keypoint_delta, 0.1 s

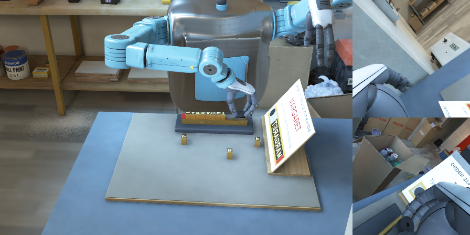R 186 746 1205, 0 100 0, 98 0 21, 18, tips 14 30 124, 25 64 125, 6 62 124. L 339 468 1040, 0 100 0, -9 0 100, 96, tips 15 12 123, 21 -106 124, 4 -106 125. Camera 816, -1 53 85, 100 3 0

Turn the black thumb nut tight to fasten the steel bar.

R500499499515500514486500491t505525491i497486495m500489495 L500500500
